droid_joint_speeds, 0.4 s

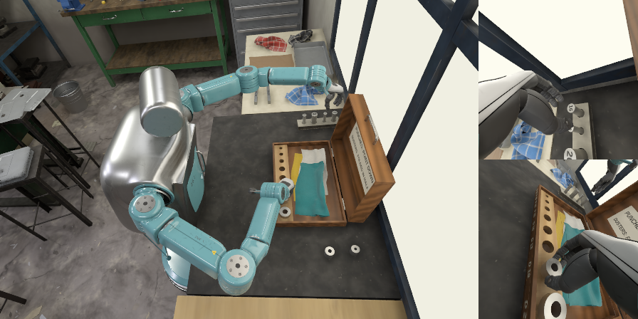R joints 92 35 -94 109 -113 48 -160, 491 -32 45, 1 0 -100, 50 86 1, 28, tips 15 26 124, 22 71 125, 4 67 125. L joints 99 34 -80 48 54 -70 52, 729 397 135, 0 0 -100, -82 -57 0, 36, tips 15 -21 125, 21 -72 126, 4 -72 125. Torso joints 224. Base. Camera 461 -613 1005, -13 63 -77, 99 5 -12

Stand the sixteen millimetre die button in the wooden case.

[-0.02, 0.00, -0.01, -0.01, -0.03, -0.02, 0.00, 0.86, 0.000, 0.000, 0.000, 0.000, 0.000, 0.000, 0.000, 0.000, 0.000, 0.00, 0.00, 0.00, 0.00, 0.00, 0.00, 0.00, 0.63, 0.000, 0.000, 0.000, 0.000, 0.000, 0.000, 0.000, 0.000, 0.000, 0.000, 0.000, 0.000, 0.000]
